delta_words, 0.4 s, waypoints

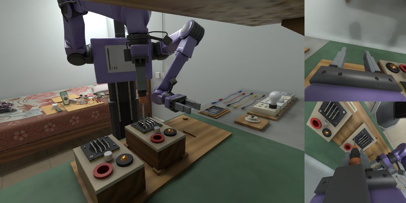R -40 108 494, 1 100 0, -12 0 99, 30. L 161 235 596, 63 6 -77, -77 0 -63, 54. Camera 1184, -1 32 95, 100 4 0

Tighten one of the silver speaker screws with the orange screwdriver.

R up 8 ccw 22 close 29 L right 1 down 1 near 1 tipaway 0
